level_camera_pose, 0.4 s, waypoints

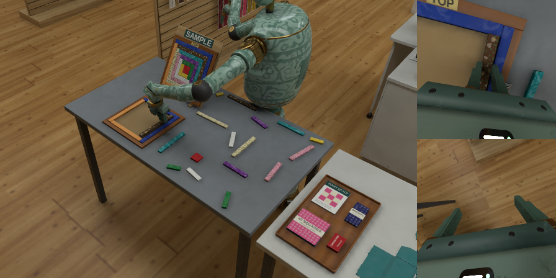R 135 1158 2470, -22 93 31, 77 -3 63, 110. L -229 1276 1564, 15 97 17, 76 0 -65, 20. Base. Camera 1313, 0 67 74, 100 0 0
R534790868478593531577497563110 L443819641515597517576500435020 B500500500

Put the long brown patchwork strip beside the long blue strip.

L443820640516597519576500435011
